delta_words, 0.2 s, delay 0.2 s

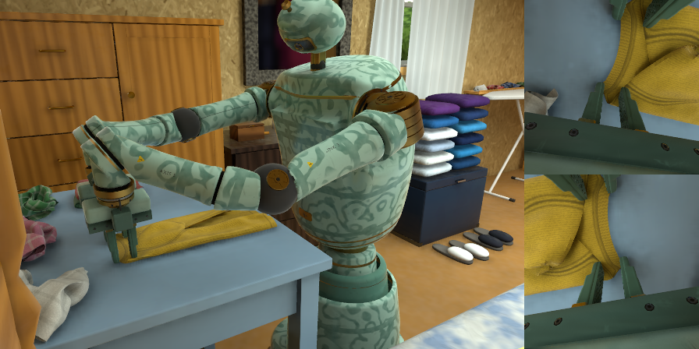R -318 368 763, 10 99 -10, -86 4 -51, 25. L -271 368 676, -4 99 13, 86 -4 50, 22. Base. Camera 1204, 0 30 95, 100 1 0

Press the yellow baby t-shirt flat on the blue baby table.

R right 1 down 4 near 1 tipaway 0 close 7 L down 5 away 1 close 2
